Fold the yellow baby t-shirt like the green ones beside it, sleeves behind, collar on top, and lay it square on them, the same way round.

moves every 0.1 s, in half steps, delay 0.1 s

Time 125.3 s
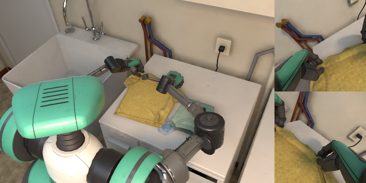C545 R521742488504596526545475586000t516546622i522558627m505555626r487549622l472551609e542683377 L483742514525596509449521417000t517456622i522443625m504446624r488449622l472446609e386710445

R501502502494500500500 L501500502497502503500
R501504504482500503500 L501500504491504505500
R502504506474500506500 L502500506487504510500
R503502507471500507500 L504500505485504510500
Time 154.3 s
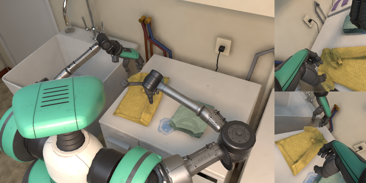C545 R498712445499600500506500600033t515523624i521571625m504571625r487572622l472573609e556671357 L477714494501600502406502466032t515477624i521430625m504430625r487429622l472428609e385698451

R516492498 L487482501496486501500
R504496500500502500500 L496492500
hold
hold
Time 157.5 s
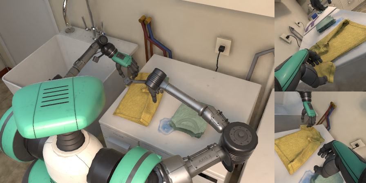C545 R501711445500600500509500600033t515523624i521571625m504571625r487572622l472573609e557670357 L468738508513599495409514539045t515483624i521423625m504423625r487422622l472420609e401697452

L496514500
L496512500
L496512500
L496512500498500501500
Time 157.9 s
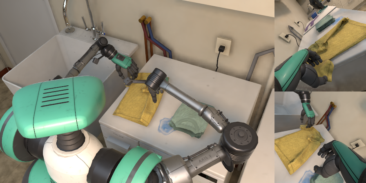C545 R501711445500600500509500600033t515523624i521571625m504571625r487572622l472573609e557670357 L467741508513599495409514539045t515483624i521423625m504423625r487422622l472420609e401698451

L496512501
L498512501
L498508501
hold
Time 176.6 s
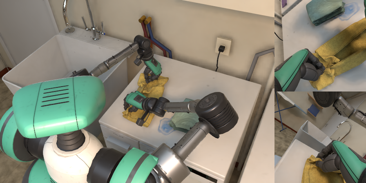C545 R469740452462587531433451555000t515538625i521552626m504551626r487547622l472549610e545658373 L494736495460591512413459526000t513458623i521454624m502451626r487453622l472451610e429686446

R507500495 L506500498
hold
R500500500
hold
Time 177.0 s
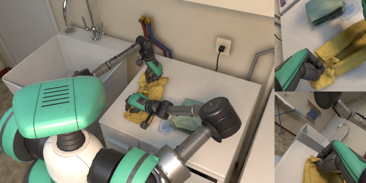C545 R469740451459585533433447553000t515538625i521552626m504551626r487547622l472549610e546660372 L495736495459591513413457526000t513458623i521454624m502451626r487453622l472451610e431685445

L497500499
hold
L500500500
R503500497500504500500 L502502499
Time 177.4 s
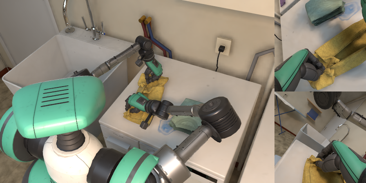C545 R469740452459585533433447553000t515538625i521552626m504551626r487547622l472549610e546660372 L494736495459591513413458526000t513458623i521454624m502451626r487453622l472451610e430685445

R505502496497506499500e517520483 L504504499
R507502495497506499500e521526477 L505506496500502500500
R505502496499506498500 L505506496
R505502496499508498500 L503506497
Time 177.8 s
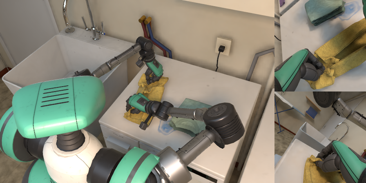C545 R471740451461586534435449556000t515538625i521552626m504551626r487547622l472549610e550664368 L495737494460591513413458527000t513458623i521454624m502451626r487453622l472451610e431685445

R505502496500508500500 L501506497
R505502496500506500500e517534476 L504504499
R506502498497504499500e512526482 L504504499
R504500499e505512492
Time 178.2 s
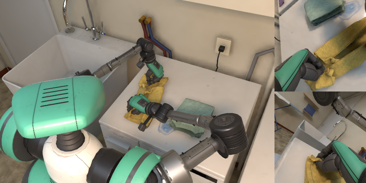C545 R472741450463586535437450560000t515538625i521552626m504551626r487547622l472549610e553671364 L496738494460591513413458527000t513458623i521454624m502451626r487453622l472451610e432686444

R500498500500502500500e501504497
hold
hold
hold
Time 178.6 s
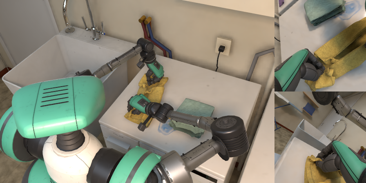C545 R472740450464586535438450560000t514538625i521552626m504551626r487547622l472549610e553671363 L496739494460591513413458527000t513458623i521454624m502451626r487453622l472451610e432686444

R501500497496502495500t504532484i498481491m501490494r500501500l500501500 L502498499497500499500t506473487i498515492m503510494
R503500497490506491500t503521492i499489495m500495497r500503500l500503500 L502498499497500497500t504483494i499505498m503505496r500497500l500497500
R503498497487508490500t501504498i500502499m500504499r500510501l500509500 L502496499499500496500t503501500i500493500m502495498r500493500l500491500
R503498497488508492500t500501499i500503499m500503499r500507500l500507500e504504494 L502498499500500496500t503503502i500491502m502497499l500495500
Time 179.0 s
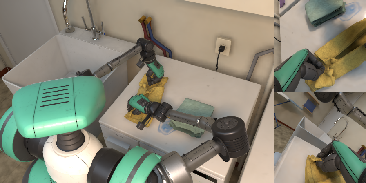C545 R473741450468589532438455564000t515538625i522553626m504552626r487549622l472551610e554671363 L496738494461591512413459527000t512457623i521452625m502449626r487451622l472449609e432685444

R503498497490508491500t500495500i499507499m500507499r500509499l501507500 L502498499498500494500t503510502i500488501m502492499r500490500l502494500
R504498499489508489500t500497500i499504499m500503499r500503499e498490505 L500498500498500494500t504507502i500493500m501496500r500496500l501496500
R504498499487508490500t500493500i499507500m500506500r500506500l500506500 L500496500499500496500t501509500i500493499m501493500r500492500l499492500
R504496499489508489500t500497500i500503500m500503500 L498496501499500496500t500501500i500499500m500499500r500498500l499496500
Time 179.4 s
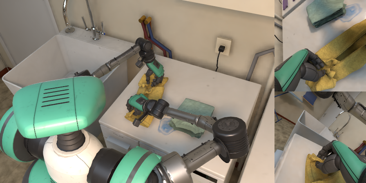C545 R474741449478594525439467572010t515535624i521560625m504559625r487559621l473560610e553670363 L497738494464593511411463528011t516466625i521440625m504441625r487441622l473440610e430687445

R503498497489508489500t500495500i500504500m500504500r500505500l500506500 L498494501498500494500t499505499i500495500m500495500r500494500l500493500
R503498497490508491500m500503500r500504500 L500494500498500494500t499501500i500499500m500498500r500498500l501497500
R504496499491508493500t500497500i500503500m500503500r500504500l500503500 L499494498497500493500t500505500i500496500m500495500r500495500l500495500
R504494499492510495500t500497500i500503500m500503500l500503500 L497490499496500491500t500502500i500498500m500498500r500498500l500498500
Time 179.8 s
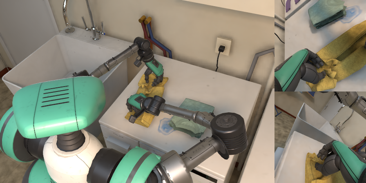C545 R475740449486597519441476577019t515530624i521564625m504564625r487564622l473566610e553668365 L497737494469594509410467528018t515470625i521437625m504437625r487436622l473434610e428688446

R503492497494512496500m500503500r500503500 L494486500496500491500t500504500i500496500m500496500r500496500l500496500
R505490496494512496500t501497500i500503500m500503500r500503500l500503500 L494482500496500489500t500502500i500498500m500498500r500498500l500498500
R506486498494512496500t501497500 L494480500497500488500t500503500i500497500m500497500r500497500l500497500
R506484498495512498500t500497500i500503500m500503500r500503500l500503500 L494480500497500488500
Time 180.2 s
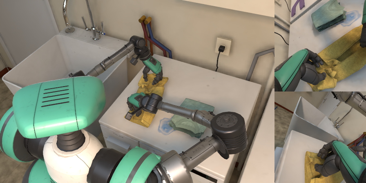C545 R477738448490598516448482583025t515527624i521567625m504567625r487568622l472569610e553668365 L496734494476597507408475529025t515473625i521433625m504433625r487433622l472431610e423690448

R505484496495510498500 L492478501496500489500t500503500i500497500m500498500r500497500l500497500
R506482498494512496500t500498500l500502500 L491478499496500489500m500498500
R506480498492516497500 L491478499496496491500
R507478497493520498500i500501500m500501500l500501500 L490480502496494491500t500501500i500499500
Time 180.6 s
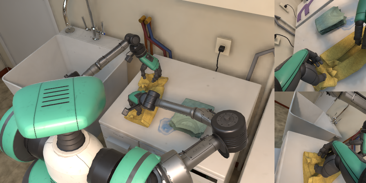C545 R478735447494599512456487589030t515525624i521569625m504569625r487570622l472572610e552666365 L495729494484599504406484528030t515476624i521430625m504431625r487430622l472428610e418692449

R508476499493520498500t500499500 L488480503496494491500m500499500
R511474500492520497500t500499500r500501500l500501500 L486480503497494493500t500501500r500499500l500499500e470502505
R511472500492522497500 L485478506499494492500
R513468499493522498500t500499500i500501500m500501500 L483476507498492490500t500501500i500499500m500499500
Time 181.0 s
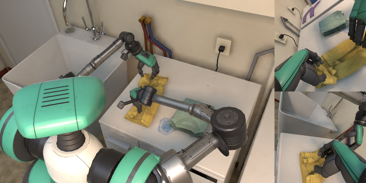C545 R480730447497600508468492594031t515524624i521570625m504570625r487570622l472572610e552663365 L492726494490599502404489525031t515476624i521430625m504430625r487429622l472428610e414693450

R513466501493520498500 L483480505496492491500
R516464502493520498500t500499500r501501500l500501500 L483478505496494491500t500501500r500499500l500499500
R516462502493522498500 L481478507497494493500
R516462502493520498500r500501500 L481478507499494492500
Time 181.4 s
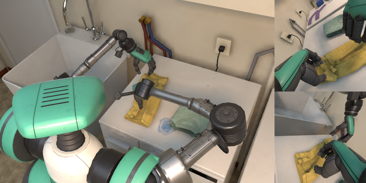C545 R484722448499600502486497599033t515523624i521571625m504571625r488572622l472573610e551658365 L489720495497600500402497519033t514477624i521429626m504429625r487428622l472427610e406694452

R509476501495512498500 L488486503
hold
hold
R500500500500500500500
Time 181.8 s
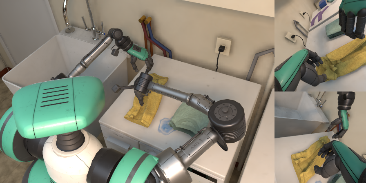C545 R485719448500600500491500600033t515523624i521571625m504571625r487572622l472574610e550656365 L487719496500600500402500518033t514477624i521429626m504429625r487428622l472426610e404695452

R500500500
hold
R506498500500502500500 L497504503499502496500t501501500i500499500m500499500r500499500l500499500
R520496496500504500500 L493512509497504493500
R528496495500504500500 L490520513496508491500t500502500i500498500m500498500r500499500l500498500
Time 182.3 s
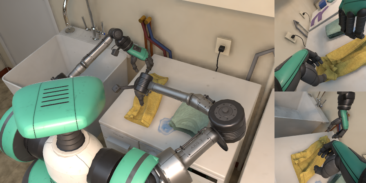C545 R486719448500600500492500600033t515523624i521571625m504571625r487572622l472574610e550656365 L487719496501600500402501519034t515477624i521429626m504429625r487428622l472426610e404695452

R531496497500504500500 L490522513497508488500
R531496497500506500500 L491520510497508488500t500502500m500498500r500499500l500498500
R531494497500506500500 L489520511497510488500i500499500m500499500
R531494497500504500500 L491520510497510488500t500502500i500499500m500499500r500498500
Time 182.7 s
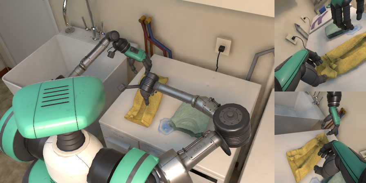C545 R493718447500600500496500600033t515523624i521571625m504571625r487572622l472574610e553656360 L485724499509600497404510525038t515479624i521427626m504426625r487427622l472424610e403698451

R533494496500504500500 L492520507498508490500
R531496497500506500500 L495520504498508490500t500502500i500498500m500498500r500498500l500498500
R531496497500506500500 L497520503496510489500m500499500
R531496497500506500500 L497520503496508491500
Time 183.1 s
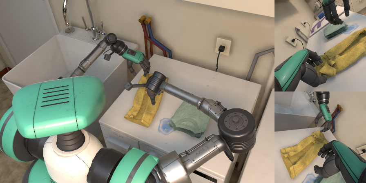C545 R500717446500600500500500600033t515523624i521571625m504571625r487572622l472574610e555657356 L484728500517598494407518531041t515481624i521425626m504425625r487425622l472423610e404700450

R531496497500506500500 L498520501497504493500
R530496495500504500500 L498520501497502493500
R530494495500504500500 L498518501497502493500
R531494497500506500500 L497518499498502494500
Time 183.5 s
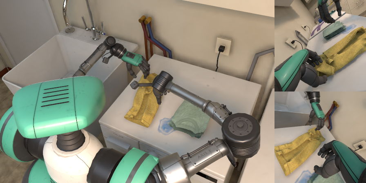C545 R506716446500600500503500600033t515523624i521571625m504571625r487572622l472574610e557657352 L484733500523597491409525534042t515482624i521424626m504425625r487424622l472422610e404701449

R531494497500506500500 L497518499498502494500
R531496497500506500500 L500518500498502494500
R531496497 L500518500497504493500
R525496497500504500500 L499514498
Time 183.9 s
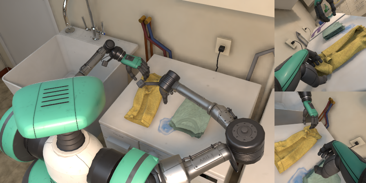C545 R513715445500600500508500600033t515523624i521571625m504571625r487572622l472574610e558658348 L484737500527596489411529535042t515482624i521424626m504425625r487424622l472422610e405702449

L499508498
hold
hold
hold
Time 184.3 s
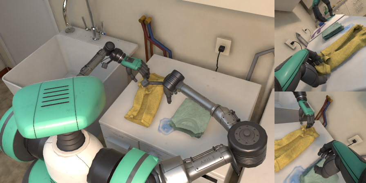C545 R515715445500600500509500600033t515523624i521571625m504571625r487572622l472574610e559658348 L484738500529595488412531536042t515482624i521424626m504425625r487424622l472422610e405703448

L500500500498500494500
L503500501496500489500
L503500501495500487500
L502498499497500486500
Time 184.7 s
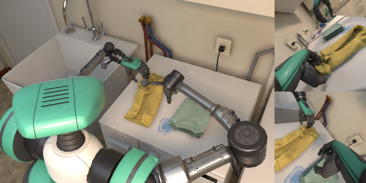C545 R515715445500600500509500600033t515523624i521571625m504571625r487572622l472574610e559658348 L484738500533593486414536535042t515482624i521424626m504425625r487424622l472422610e406703448

L504500499495500487500
L504498499495500487500
L507498495
L507498495
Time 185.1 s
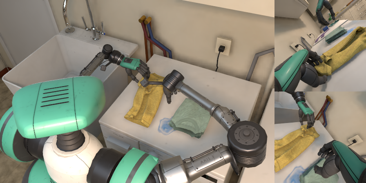C545 R515715445500600500509500600033t515523624i521571625m504571625r487572622l472574610e559658348 L485738500541590483417545534042t515482624i521424626m504425625r487424622l472422610e406704448

L509494495
L510492494
L510494492
L510494494
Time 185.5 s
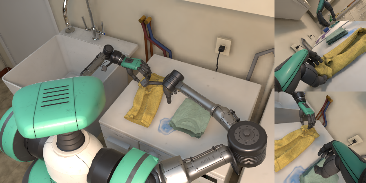C545 R515715445500600500509500600033t515523624i521571625m504571625r487572622l472574610e559658348 L487737499542589483417545534042t515482624i521424626m504425625r487424622l472422610e407705447

L510492494
L510490494
L510492494
L512492493
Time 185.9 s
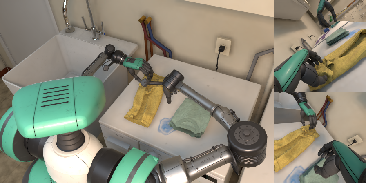C545 R515715445500600500509500600033t515523624i521571625m504571625r487572622l472574610e559658348 L490736497542589483417545534042t515482624i521424626m504425625r487424622l472422610e407705447

L512490493
L512490491
L513490490
L514492492
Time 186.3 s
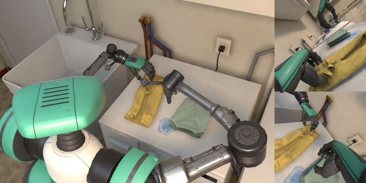C545 R515715445500600500509500600033t515523624i521571625m504571625r487572622l472574610e559658348 L492734496542589483417545534042t515482624i521424626m504425625r487424622l472422610e408706447

L509494496
hold
hold
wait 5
L507498495
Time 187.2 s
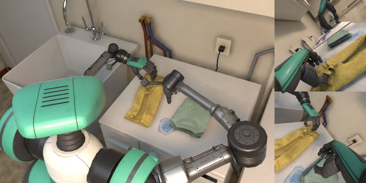C545 R515715445500600500509500600033t515523624i521571625m504571625r487572622l472574610e559658348 L494733495542589483417545534042t515482624i521424626m504425625r487424622l472422610e409705447

L513496490
L518496486
L516496487
L517496489
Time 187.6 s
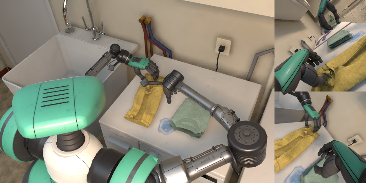C545 R515715445500600500509500600033t515523624i521571625m504571625r487572622l472574610e559658348 L497732493542589483417545534042t515482624i521424626m504425625r487424622l472422610e410706446

L515496490
L515498490
L513500490
L514500492e503496501
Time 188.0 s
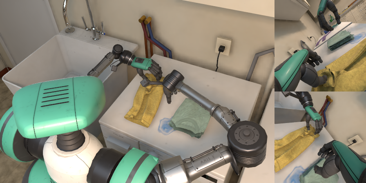C545 R515715445500600500509500600033t515523624i521571625m504571625r487572622l472574610e559658348 L501732491542589483417545534042t515482624i521424626m504425625r487424622l472422610e411706445

L512500493
L512498493
L512500493
L512502493
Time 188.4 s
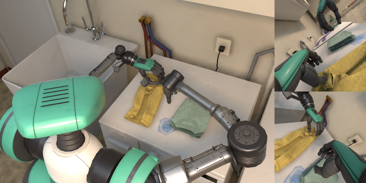C545 R515715445500600500509500600033t515523624i521571625m504571625r487572622l472574610e559658348 L503732490542589483417545534042t515482624i521424626m504425625r487424622l472422610e412706446

L510502494
L510504494
L509502495
L505500496
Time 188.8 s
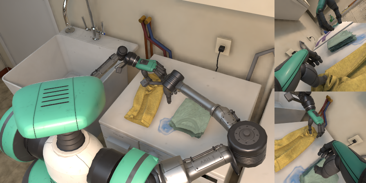C545 R515715445500600500509500600033t515523624i521571625m504571625r487572622l472574610e559658348 L506733488542589483417545534042t515482624i521424626m504425625r487424622l472422610e414706445

hold
L500500500
L500500500
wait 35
L492498497
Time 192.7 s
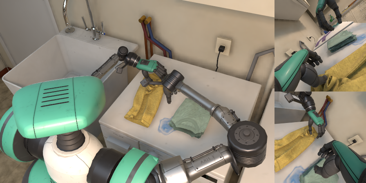C545 R515715445500600500509500600033t515523624i521571625m504571625r487572622l472574610e559658348 L506733488542589483417545534042t515482624i521424626m504425625r487424622l472422610e414706445

L485498495
L484498493497500499500
L486498492
L487498490
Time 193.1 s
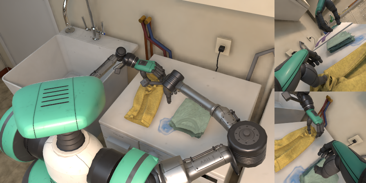C545 R515715445500600500509500600033t515523624i521571625m504571625r487572622l472574610e559658348 L503733487542589482418546533042t515482624i521424626m504425625r487424622l472422610e410709444

L490498487
L492500484
L493502483
L493502483
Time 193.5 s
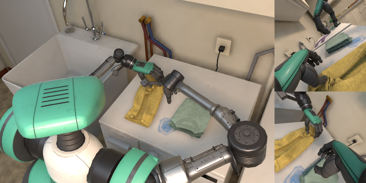C545 R515715445500600500509500600033t515523624i521571625m504571625r487572622l472574610e559658348 L502733484542589482418546533042t515482624i521424626m504425625r487424622l472422610e407712443

L493500483
L494500485
L493500488501498502500
L491494488502496506500
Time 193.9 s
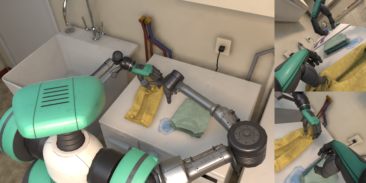C545 R515715445500600500509500600033t515523624i521571625m504571625r487572622l472574610e559658348 L500733481542589483417545533042t515482624i521424626m504425625r487424622l472422610e403714442

L489488489503492507500
L488480492504490509500
L487474494504492509500
L488472496502492510500
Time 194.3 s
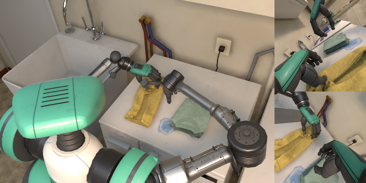C545 R515715445500600500509500600033t515523624i521571625m504571625r487572622l472574610e559658348 L498730479538592487413540529042t515482624i521424626m504425625r487424622l472422610e400715442

L489474500502490510500t500499500i500501500r500501500l500501500
L491478504503488512500
L492482507503486514500
L491484510501484514500m500501500
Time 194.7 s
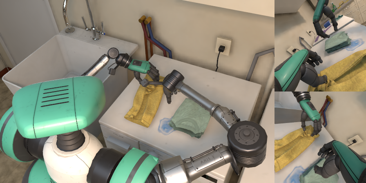C545 R515715445500600500509500600033t515523624i521571625m504571625r487572622l472574610e559658348 L495725480530595492407531521041t515481624i521425626m504425625r487425622l472423610e396712444

L488484513501482513500t500499500i500501500r500501500l500501500
L487484516501482513500m500501500
L486484518501482513500l500501500
L483486522501484514500t500499500i500501500m500501500
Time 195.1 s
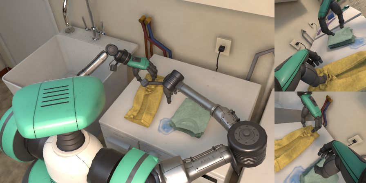C545 R515715445500600500509500600033t515523624i521571625m504571625r487572622l472574610e559658348 L492722483521598496403521508039t515480624i521426626m504426625r487426622l472423610e395709446

L483486524501484514500r500501500l501501500
L482488526499482513500t500495499i500503499m500502499
L481488529501482513500t500498500i500501500m500502500r500502500
L481490533501484514500t500496500i500503500l500501500
